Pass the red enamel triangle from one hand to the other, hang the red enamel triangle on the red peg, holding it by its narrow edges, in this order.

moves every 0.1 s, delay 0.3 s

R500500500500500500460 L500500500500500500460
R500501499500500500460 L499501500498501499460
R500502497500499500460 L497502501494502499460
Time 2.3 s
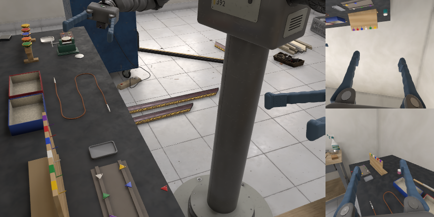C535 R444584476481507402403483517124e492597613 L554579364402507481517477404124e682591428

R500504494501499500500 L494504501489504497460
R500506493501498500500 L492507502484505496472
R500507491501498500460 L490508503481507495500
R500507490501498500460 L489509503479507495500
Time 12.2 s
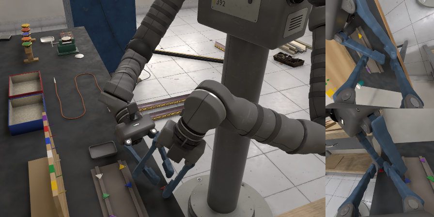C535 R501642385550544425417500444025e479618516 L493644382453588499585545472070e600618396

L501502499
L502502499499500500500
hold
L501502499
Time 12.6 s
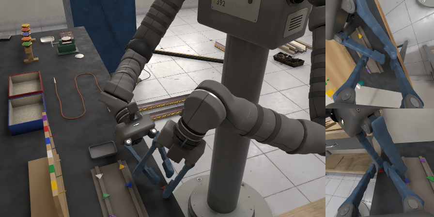C535 R501642385550544425417500444025e479618516 L493644382453588499585545472070e600618396

R499500500 L501502499500500500500
hold
hold
hold
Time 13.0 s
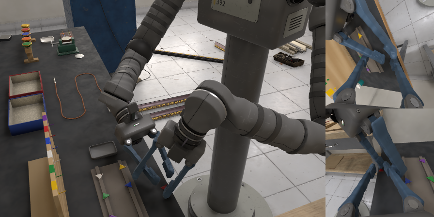C535 R501642385550544425417500444025e479618516 L493644382453588498585545472070e600618396

hold
hold
L502502499
hold
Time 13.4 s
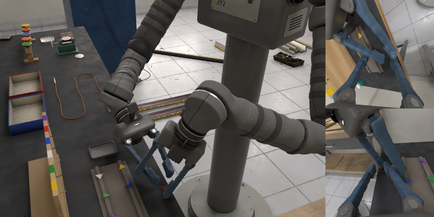C535 R501642385550544425417500444025e479618516 L493644382453588499585545472070e600618396

L503502499
hold
hold
hold
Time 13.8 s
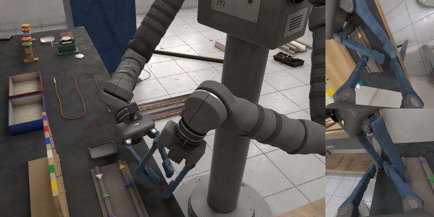C535 R501642385550544425417500444025e479618516 L493644381453588499585545472070e600618396

hold
hold
R501505496500502500500
R503509493500504500500
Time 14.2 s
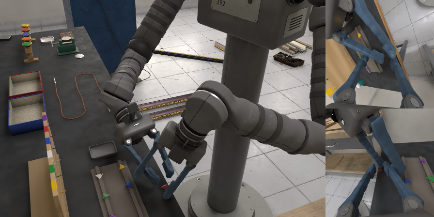C535 R501642385550544425417500444025e479618516 L494644381453588498585545472070e600618396

R503512493
R503512496500502500500
R502509499
R501507500
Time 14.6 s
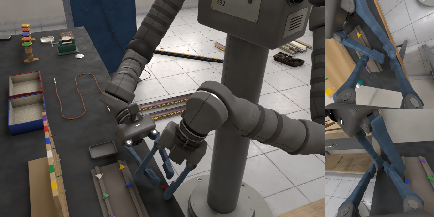C535 R501643384549544424416500446025e480619516 L494644381453588498585544472070e600618396

hold
hold
hold
R500500500500499500500
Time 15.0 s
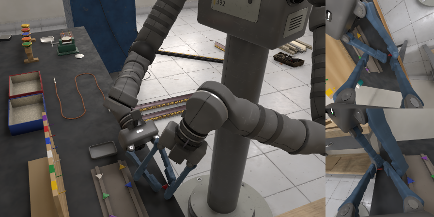C535 R502647383547544423415500447025e482620516 L494644381453588498585545472070e601618396

R501498501500498500500
hold
R500497500
R500499500
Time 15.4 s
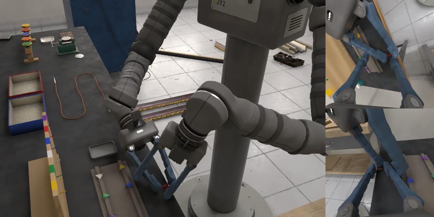C535 R502647383547543423415500447025e482620516 L494644381453588498585545472070e601618396

hold
R500500500
R500500500500500500493
hold
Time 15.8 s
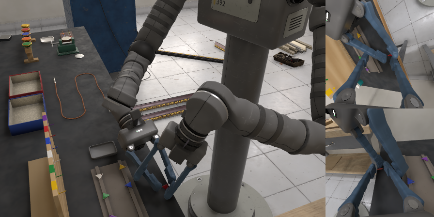C535 R502646383549544424416500446025e481619515 L494644381453588498585545472070e601618396

hold
hold
hold
hold
hold
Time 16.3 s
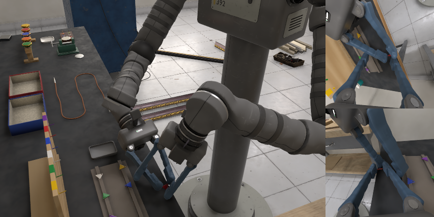C535 R502646383549544424416500446018e481619515 L494644381453588498585545472070e601618396

hold
R500500500500500500504
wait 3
R500500500501500500500
R500500499503500500500
R501499498505499500500
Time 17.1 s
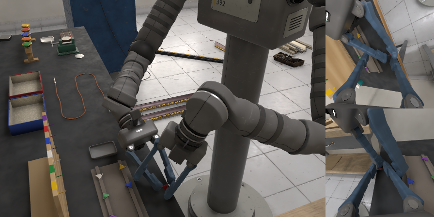C535 R502646383549544424416500446022e481619515 L494644381453588498585545472070e601618396

R501499497505499500500
R501499498504499500500
hold
hold
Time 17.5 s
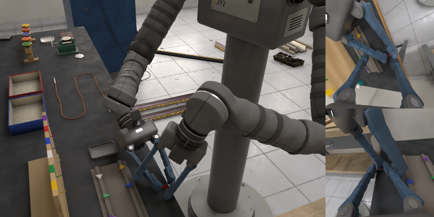C535 R502646383549546425416501446022e481618514 L494644381453588498585545472070e601618396

hold
hold
hold
R501500499498497500504 L499499500500497499500
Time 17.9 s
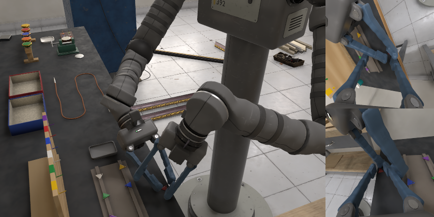C535 R502646382549548427416503446022e480617513 L494644381453588498585545472070e601618396

R500500500496494499500 L499498499499493498500
R500501500494492498500 L499497498499490497500
R500501501494491497500 L499497497499488497500
R500500501494492498500 L499498498500489497500
R500500501495494498500 L498500499500492497500
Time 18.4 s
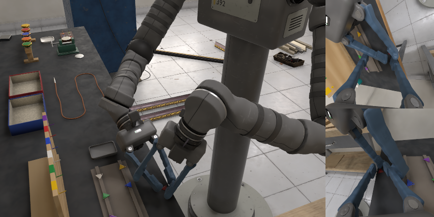C535 R503646382552546428418502442026e480617512 L494644381454589496587544476070e600618396

L499502500500495498500
hold
L500502500
L500502500
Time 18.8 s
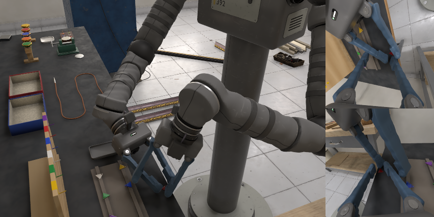C535 R502646383559539430424500435026e481617510 L494643380458590490590540487070e597618396

L500502500
L500502500
hold
L501502499
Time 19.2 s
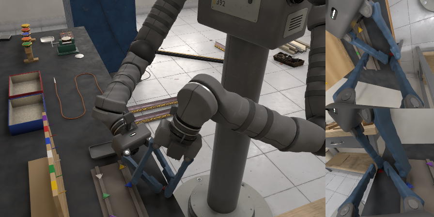C535 R503646383560539430424500435026e482617510 L493644380459591490591540488070e596618396

hold
hold
L501502499
L501502498
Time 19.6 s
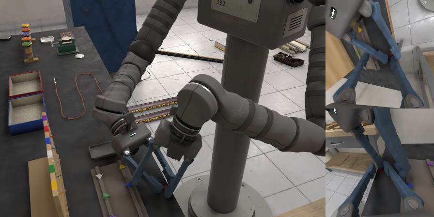C535 R503646383560539430424500435026e482617510 L494644380459591490591540488070e596618396

hold
L501502499
hold
hold
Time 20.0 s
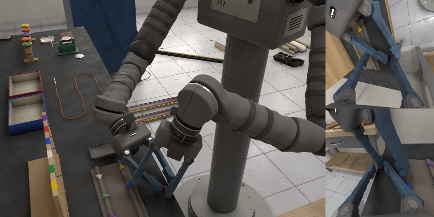C535 R503646383560539430424500435026e482617510 L494644380459591490591540488070e597618396

hold
hold
hold
hold
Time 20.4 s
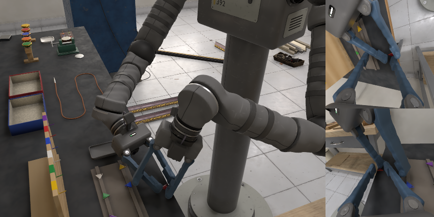C535 R503646383560539430424500435026e482617510 L494644380459591490591540488070e597618396

R499500500501501499500
R499501500502502498500
hold
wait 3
R500500500500500500492
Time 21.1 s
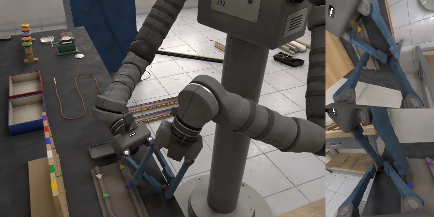C535 R502646383559539430423502436026e481617510 L494644380459591490591540488070e597618396

hold
hold
hold
hold
hold
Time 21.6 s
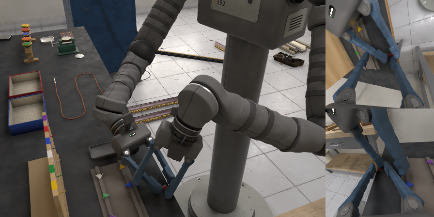C535 R502646383559539430423502436026e481617510 L494644380459591490591540488070e597618396

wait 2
L500500500
L500498500
L501496499
L501494499
R500498500 L502493497
R500497500 L503491496e500499498
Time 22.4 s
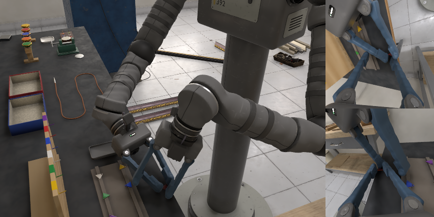C535 R502646383559539430423502436019e481617510 L494644380459591490591540488070e597618396

R500493500 L507487492
R500490500500501500500 L510482488
R497486500501503497500 L514477484500499500500
R494485500501505493500 L515475483502498500460
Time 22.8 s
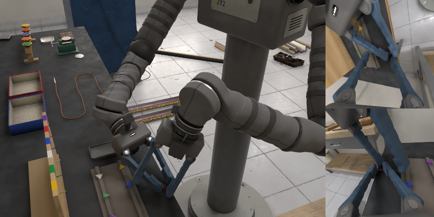C535 R502646383559539430423502436019e481617510 L495642379459591490591540488070e597617395

R490486500502507489500 L510480488505493501460
R488490501502509487500 L504487493508489502460
R487491501503510484500 L499492499511485503500e497499499
R485491501503511483500 L498495501513483503460
